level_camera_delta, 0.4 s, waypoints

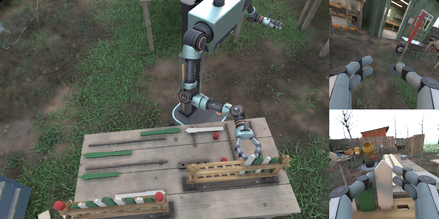R 319 985 394, 5 0 -100, -100 1 -5, 33, tips 0 -26 145, 12 24 146, -12 24 146. L 860 1186 1586, 89 19 -41, -36 -24 -90, 46, tips 0 32 146, 12 -31 147, -12 -31 146. Base. Camera 1323, -6 82 56, 100 8 0

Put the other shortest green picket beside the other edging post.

R500499508500500500501t500501500i500500500m500500500 L500498496491494496501t500501500i500499500m500500500 B500500500
